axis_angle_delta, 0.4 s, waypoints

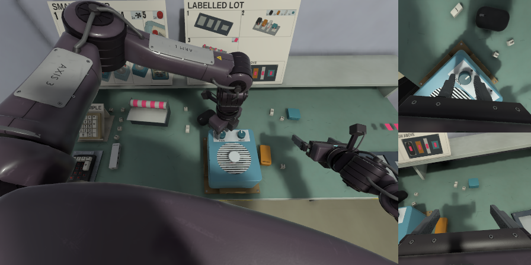R 479 -294 179, 76 12 -65, 15 -99 0, 110. L 461 12 136, 0 1 -100, 83 -55 0, 40. Base. Camera 120 14 702, 49 12 -86, 24 -97 0

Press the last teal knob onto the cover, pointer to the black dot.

right position: 0.0 0.0 0.0
left position: 0.0 0.0 -1.1; rotation: -0.84 -0.44 -0.32 0.2
base: 0.0 0.0 0.0
